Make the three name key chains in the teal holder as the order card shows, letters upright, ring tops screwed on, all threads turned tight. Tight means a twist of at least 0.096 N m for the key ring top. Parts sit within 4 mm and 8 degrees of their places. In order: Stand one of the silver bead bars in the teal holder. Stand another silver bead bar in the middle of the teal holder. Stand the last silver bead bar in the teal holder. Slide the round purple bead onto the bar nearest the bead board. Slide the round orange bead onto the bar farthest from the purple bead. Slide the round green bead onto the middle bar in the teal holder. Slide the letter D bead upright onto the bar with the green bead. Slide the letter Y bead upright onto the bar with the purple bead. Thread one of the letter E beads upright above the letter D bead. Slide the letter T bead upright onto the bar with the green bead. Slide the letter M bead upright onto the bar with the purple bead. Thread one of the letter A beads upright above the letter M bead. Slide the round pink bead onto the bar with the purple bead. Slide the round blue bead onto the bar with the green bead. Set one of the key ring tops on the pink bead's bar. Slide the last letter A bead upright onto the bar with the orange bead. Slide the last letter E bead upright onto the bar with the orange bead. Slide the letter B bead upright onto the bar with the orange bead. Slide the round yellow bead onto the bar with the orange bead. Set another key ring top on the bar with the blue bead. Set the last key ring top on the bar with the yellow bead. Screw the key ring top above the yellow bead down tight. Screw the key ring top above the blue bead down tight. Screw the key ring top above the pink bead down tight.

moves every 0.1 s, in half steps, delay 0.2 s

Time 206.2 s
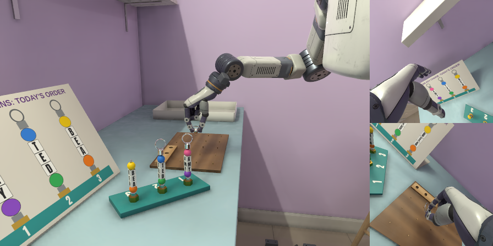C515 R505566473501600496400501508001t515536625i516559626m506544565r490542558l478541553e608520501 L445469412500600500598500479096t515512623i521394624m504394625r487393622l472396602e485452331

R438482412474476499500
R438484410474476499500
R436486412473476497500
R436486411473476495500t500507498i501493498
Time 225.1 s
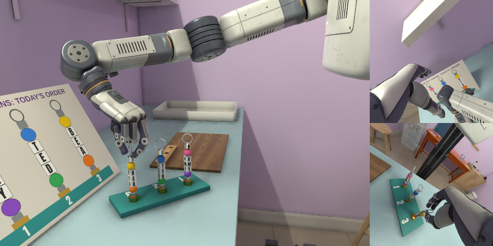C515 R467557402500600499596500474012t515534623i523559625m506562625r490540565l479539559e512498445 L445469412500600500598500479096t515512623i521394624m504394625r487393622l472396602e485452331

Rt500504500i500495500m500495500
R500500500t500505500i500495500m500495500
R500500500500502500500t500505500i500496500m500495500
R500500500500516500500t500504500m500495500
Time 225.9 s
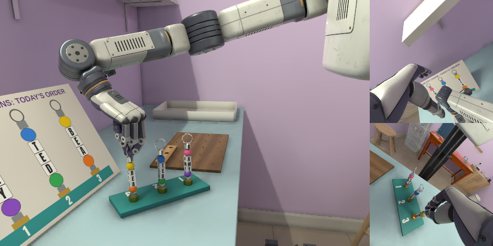C515 R468557402499600501594501465000t515540625i524551626m506553626r490540566l479539559e511494444 L445469412500600500598500479096t515512623i521394624m504394625r487393622l472396602e485452331

R499500503498612501500t503519492m499489494r500500497l500500497
R501498502498612501500i497490496r500500497
R501498502498612501500r500500497l501501498e559516598
R501498502499606503500r500500497l501501498
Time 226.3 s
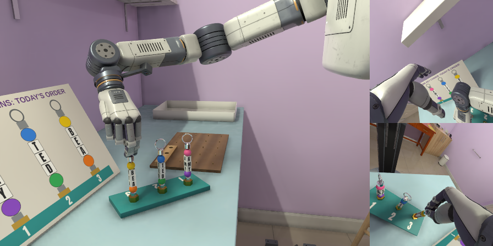C515 R467557402500600501541501409000t514543623i524549625m506552625r490540563l479539556e519501465 L445469412500600500598500479096t515512623i521394624m504394625r487393622l472396602e485452331

R501498502499600503500r500500497l500501498
R502498499498592501500l500500498e541514543
R501498497498590501500r500501497l500500498e542548517
R501498497499592503500e547584489
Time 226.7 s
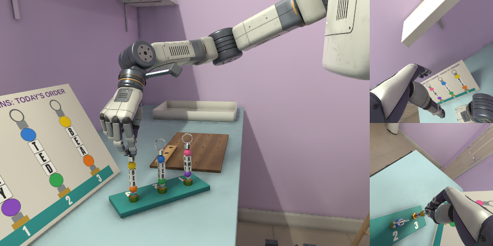C515 R467557402500600501475501403000t514543623i524549625m506552625r490540560l479540554e529503482 L445469412500600500598500479096t515512623i521394624m504394625r487393622l472396602e485452331

R500498500501596502500e547602460
R499500503501604502500r499501499l500501499
R499500503503608501500
R500498500503602501500
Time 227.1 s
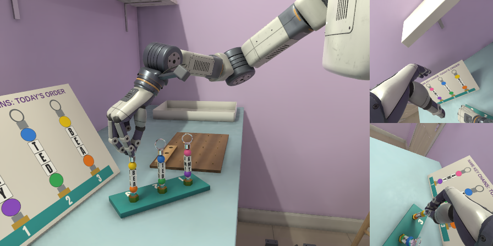C515 R468557402500600500415500448000t514543623i524549625m506552625r490541557l479541552e539518480 L445469412500600500598500479096t515512623i521394624m504394625r487393622l472396602e485452331

R499498498501578502500t502511496i498494498m500493497r500501500
Rt500502500i500499500m500499500r501500500
R500500500502504499500t500498500i500502500m500502500
R501500502502484499500t500497500i500505501m500504500r500499500
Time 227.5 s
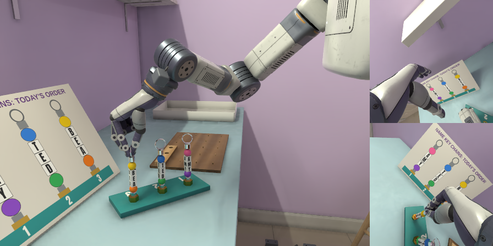C515 R467557402499600499400499509000t514543624i523549625m506552625r490542556l478542551e540529468 L445469412500600500598500479096t515512623i521394624m504394625r487393622l472396602e485452331

R501500502502470499500t500493499i500510500m500508499r500499502l500499501
R500500500502446499500t501483500i501518500m500517500l500498504
R500500500500424500500i500518499r500499506l500499503
R500500500499408498500i500513500l501499506
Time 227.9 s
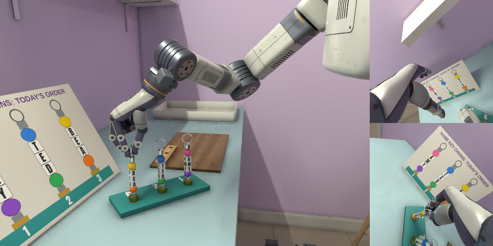C515 R468557402500600501400500493004t514537624i523554626m506558625r491541557l478541552e540528469 L445469412500600500598500479096t515512623i521394624m504394625r487393622l472396602e485452331

R501500502499402498500i500506500
R499498503498400501500r500500502
R498498501498402501500r500500502l500500502e469452513
R498498501498402501500
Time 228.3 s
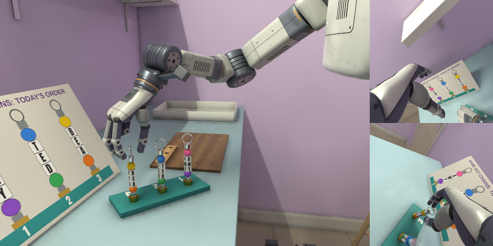C515 R468558402500600501427501432032t515523624i523570625m506571625r491540563l479539558e539520479 L445469412500600500598500479096t515512623i521394624m504394625r487393622l472396602e485452331

R498498501499402498500r500500502
R499500498499398498500
R499500498499392498500t500502500i500498500m500498500
R501500497499388498500t500509500i500495500m500495500
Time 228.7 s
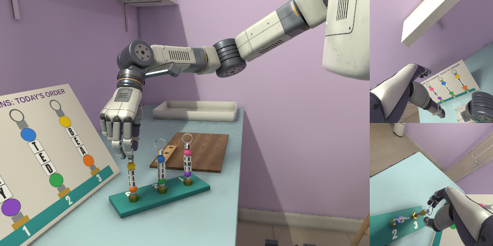C515 R467557403499600501491501400033t515523624i524571625m506571625r491540565l479539560e532512478 L445469412500600500598500479096t515512623i521394624m504394625r487393622l472396602e485452331

R501498497500388500500t500504500
R501500497502392499500t500504500i500495500m500495500
R500500500502396499500t500503500i500495500m500495500
R500498500502410499500
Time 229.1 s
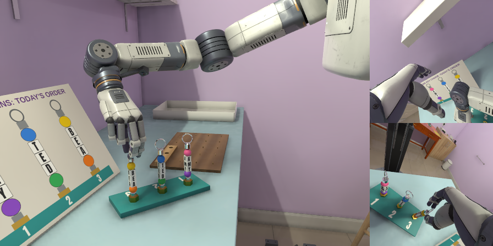C515 R467557402499600499567500425023t515528624i524566625m506566625r491540566l479539560e519506461 L445469412500600500598500479096t515512623i521394624m504394625r487393622l472396602e485452331

R502498499504426499500t500501500i500499500m500499500e474458433
R502500499504448499500t501507498i499496499m500496499r499501499l500500499e482460456
R499500503502468499500t500504500i500495500m500495500r499500500l500499500e489470474
R499500503500484500500l500499500
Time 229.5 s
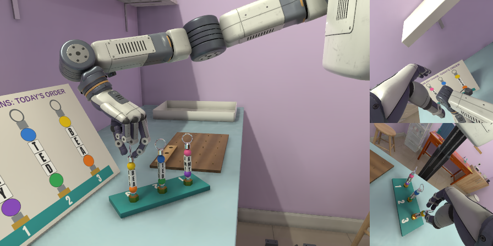C515 R468557402500600500597500477016t515531624i524562625m506562625r491540566l479539560e512498444 L445469412500600500598500479096t515512623i521394624m504394625r487393622l472396602e485452331

Rt499501501i501496500m500496500r500500501
R500500500502498499500t500503500i500495500m500495500
Rt500504500i500495500m500495500l500501500
Rt500504500i500495500m500495500
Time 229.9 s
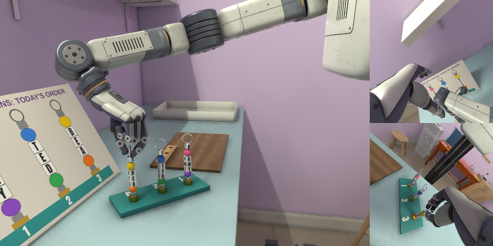C515 R467557402500600500599500488006t515535624i524556625m506556625r490540566l478538560e510494440 L445469412500600500598500479096t515512623i521394624m504394625r487393622l472396602e485452331

Rt500504500
Rt500504500
R500500500500504500500t500504499i499498499m500498499
R500500500500532500500t501511496i498494498m500494497r500500497l501500498e505494530
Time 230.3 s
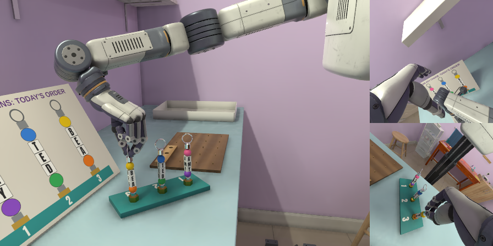C515 R467557402500600500599500488000t515539624i524551626m506552626r490540566l478539560e510494440 L445469412500600500598500479096t515512623i521394624m504394625r487393622l472396602e485452331

R500502500499568503500t502518492i497491496m499490494
R499500503499594503500t503518492i497491496m499489494r500500497l501500497e518508596
R501500502498606501500t503518492i497490496m499489494r500500497
R501498502498610501500i498490496r500500497l501500498
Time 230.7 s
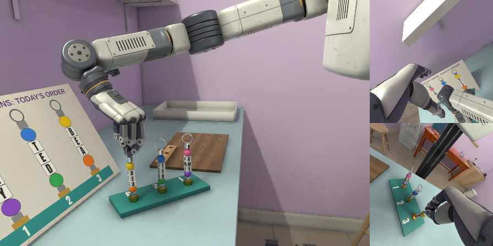C515 R467557402499600501590501456000t514542623i523549625m506551625r490540564l479539558e511494446 L445469412500600500598500479096t515512623i521394624m504394625r487393622l472396602e485452331

R501498502498612501500m499490495r500500497l501500498
R499498503498612501500r500500497l500500498
R498500501498610501500l500500498
R500498500496602501500t502518492r500501497l500500498
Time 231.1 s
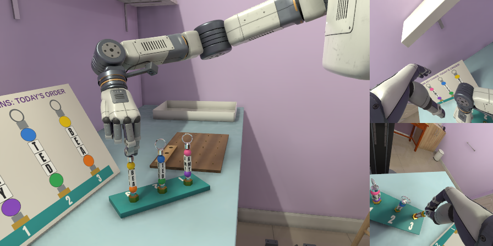C515 R468557402500600502531502405000t515543623i524549625m508550625r490540560l479539555e519498469 L445469412500600500598500479096t515512623i521394624m504394625r487393622l472396602e485452331

R502498499496592501500l500501498e542506553
R502500499499588503500e541534530
R500500500501588502500r500501499l500501499e543566508
R500498500500592500500l500501499e545592484
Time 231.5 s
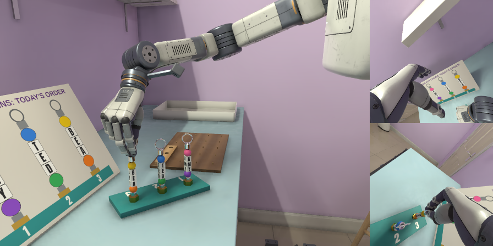C515 R468557402500600500460501408000t515542623i524549625m509550625r490541557l478540552e529500484 L445469412500600500598500479096t515512623i521394624m504394625r487393622l472396602e485452331

R498498501500596500500r500501499e534588464
R498500501501604502500r499501499l500501499
R498500501501602502500r499502499
R500498500501594502500t502517493i497492496
